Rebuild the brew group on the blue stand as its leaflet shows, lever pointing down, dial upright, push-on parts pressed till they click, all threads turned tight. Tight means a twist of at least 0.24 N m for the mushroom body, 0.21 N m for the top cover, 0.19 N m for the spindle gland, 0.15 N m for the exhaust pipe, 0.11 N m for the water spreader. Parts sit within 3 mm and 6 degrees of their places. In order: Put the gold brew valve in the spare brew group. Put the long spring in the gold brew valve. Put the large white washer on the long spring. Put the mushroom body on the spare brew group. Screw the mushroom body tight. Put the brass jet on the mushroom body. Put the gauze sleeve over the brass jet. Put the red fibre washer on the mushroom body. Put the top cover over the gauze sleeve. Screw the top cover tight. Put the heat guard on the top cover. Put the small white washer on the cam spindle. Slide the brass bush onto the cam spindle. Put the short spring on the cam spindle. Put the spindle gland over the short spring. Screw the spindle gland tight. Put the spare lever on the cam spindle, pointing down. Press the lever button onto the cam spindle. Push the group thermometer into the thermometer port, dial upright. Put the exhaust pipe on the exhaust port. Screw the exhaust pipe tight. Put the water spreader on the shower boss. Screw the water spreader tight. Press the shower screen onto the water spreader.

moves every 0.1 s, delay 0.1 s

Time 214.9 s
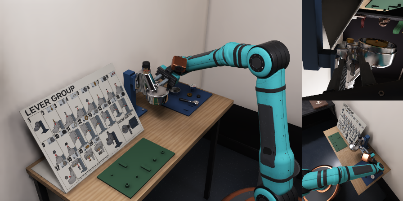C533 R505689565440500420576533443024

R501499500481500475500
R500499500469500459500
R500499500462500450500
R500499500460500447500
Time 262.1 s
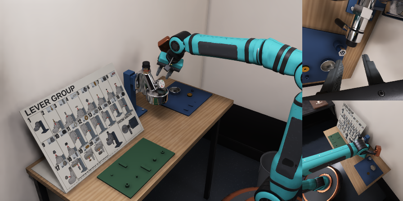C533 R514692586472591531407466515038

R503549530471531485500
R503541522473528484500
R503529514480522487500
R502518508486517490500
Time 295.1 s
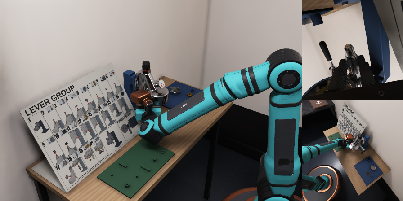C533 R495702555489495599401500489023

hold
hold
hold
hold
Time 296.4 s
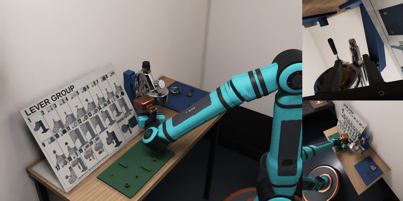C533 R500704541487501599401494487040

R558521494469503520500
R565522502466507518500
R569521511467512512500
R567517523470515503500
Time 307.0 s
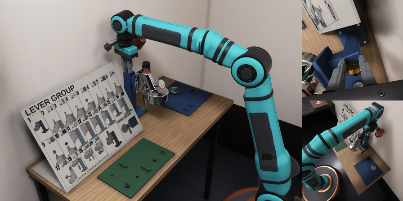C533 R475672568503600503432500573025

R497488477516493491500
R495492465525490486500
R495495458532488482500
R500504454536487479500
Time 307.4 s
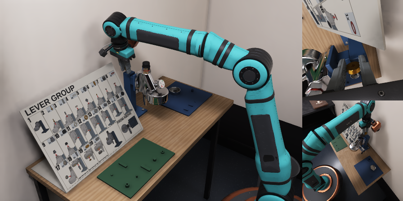C533 R473669559514596524425494566025

R507515455538487477500
R517528459537488476500
R524538464536490476500
R531544469535492475500
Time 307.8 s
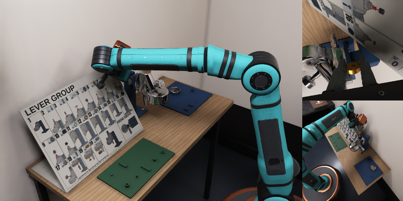C533 R477677543532565569413491549025

R535545472535494475500
R539543473534495477500
R542541474533496480500
R544537479528497484500
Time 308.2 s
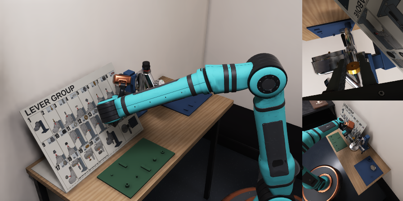C533 R489693534538522590408497540025

R544531487522498488500
R538521500515499492500
R530512513509500495500
R523505524
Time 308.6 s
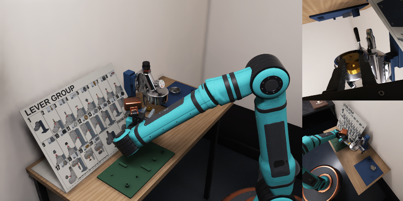C533 R502702532537497593407500537025

R518500530
R515498530
R513497528
R510497522
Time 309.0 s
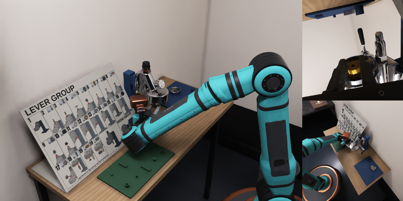C533 R507702542538496593407500538025

R508497517
R505498510
hold
hold
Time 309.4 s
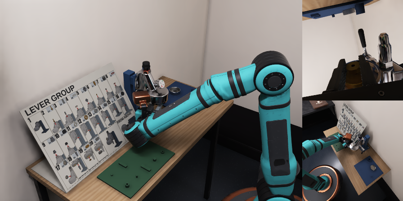C533 R509702547537496593407500537025

hold
R501496499
R501493499
R501492499
R501492500
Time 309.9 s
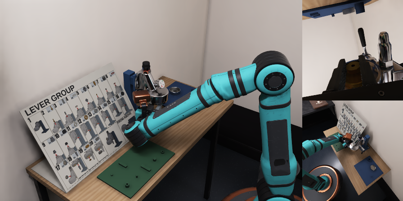C533 R509701547537496593407500537025

hold
hold
hold
R501498500500492500500
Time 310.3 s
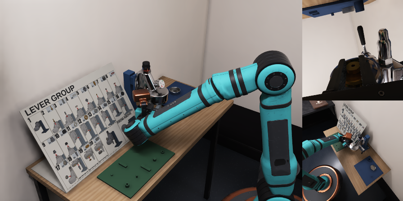C533 R509700547537496593407500537025

R501498500500483500500
R500498500500473500500
R500498500500468500500
R500498499500470500500
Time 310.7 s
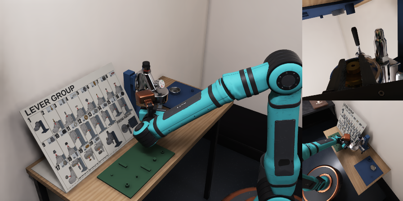C533 R508699547516497599401500516025

R500498499500477500500
R501498499500487500500
hold
R502500499
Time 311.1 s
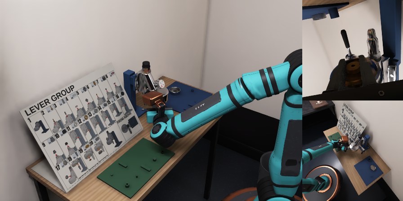C533 R508700547490497599400500490025

R502502499
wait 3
R502501499
R502499499500500500510
R502499499500500501509
hold
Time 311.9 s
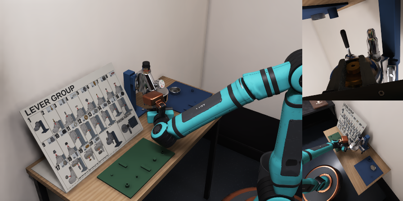C533 R508700547490496599401500490026

hold
hold
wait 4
R502499494
R502499489
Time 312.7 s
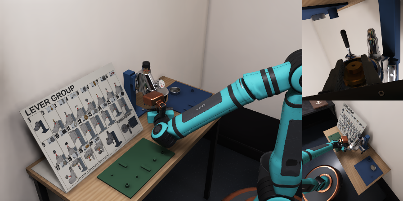C533 R508700546490496599401500490034

R503498485
R502498485500501500500
R499498487500503500500
R497497489500505500500
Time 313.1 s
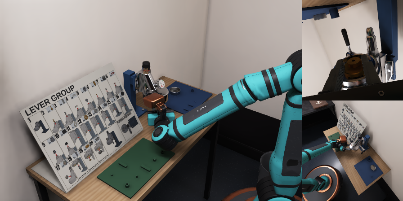C533 R508699541491496600400500491034

R497498494
hold
R501498499500501500500
hold
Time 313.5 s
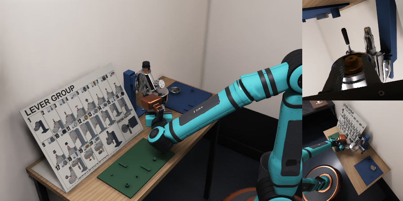C533 R507699540494496600400500494034

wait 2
R497499500500500500478
R493499501
R493499503
R497498505
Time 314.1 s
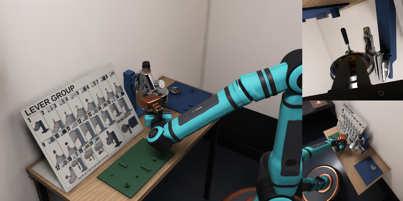C533 R506699540495496600400500495012

R502498505
R504498503
R508499502
R511499502
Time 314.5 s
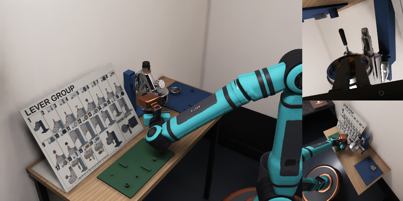C533 R505699541495496600400500495012

R515499503
R516498503
R515498502
R515498501
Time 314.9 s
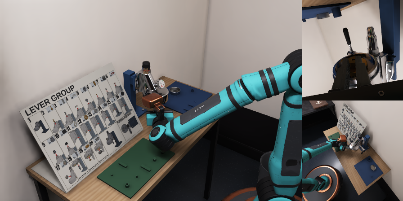C533 R509699542494496600400500494012

R512498498
R506499494
R487499492
R470499494
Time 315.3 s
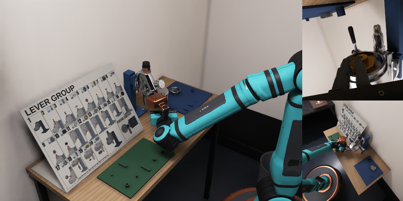C533 R513699541494496600400500494012

R471499501
R485498508
R505498509
R518497506
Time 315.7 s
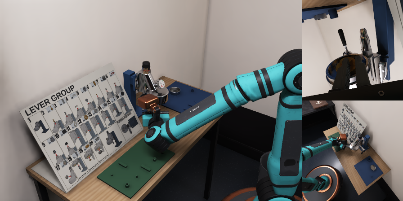C533 R504699541495496600400500495012

R525498504
R527498504
R520499498
R510499494
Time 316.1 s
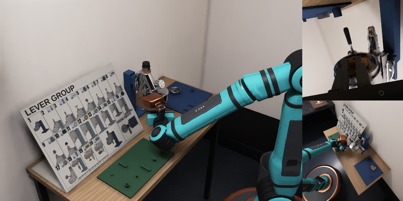C533 R511699542494496600400500494013

R489499492
R471499494
R471499501
R484499508
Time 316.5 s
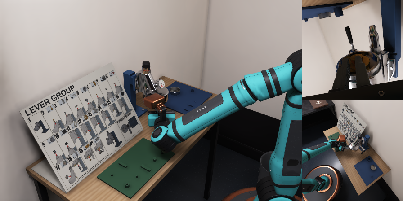C533 R507699540495496600400500495012

R505498509
R518497506
R525498505
R527498503
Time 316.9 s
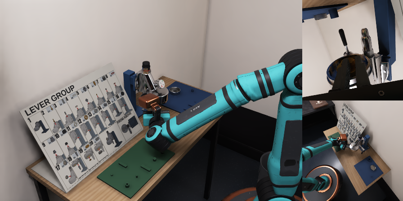C533 R506699541495497600400500495011

R520499498
R510499494
R489499492
R471499493
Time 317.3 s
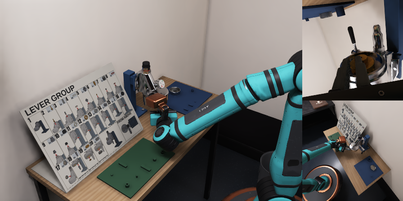C533 R513699541494496600400500494012

R471499501
R485498508
R505498509
R518497506
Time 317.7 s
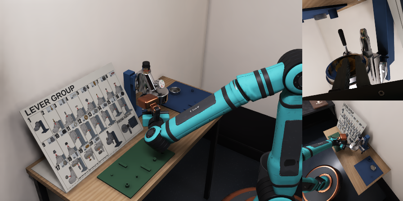C533 R504699541495496600400500495012

R525498504
R527498504
R520498498
R510499494
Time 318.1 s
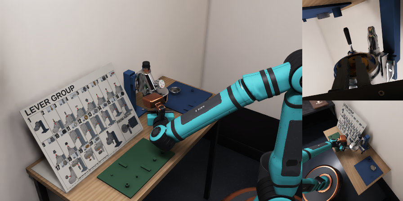C533 R511699542494496600400500494013

R489499492
R471499494
R471499501
R485499508
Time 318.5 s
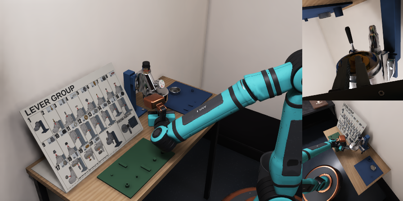C533 R507699540495496600400500495012

R505498509
R518497506
R525497505
R527498503
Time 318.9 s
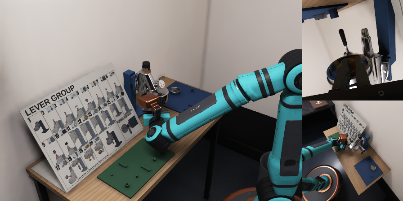C533 R506699541495497600400500495011

R520499498
R510499494
R489499492
R471499493
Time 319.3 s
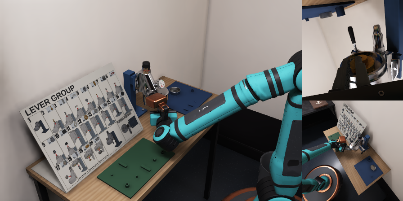C533 R512699541494496600400500494012

R471499501
R485499508
R505498509
R518497506
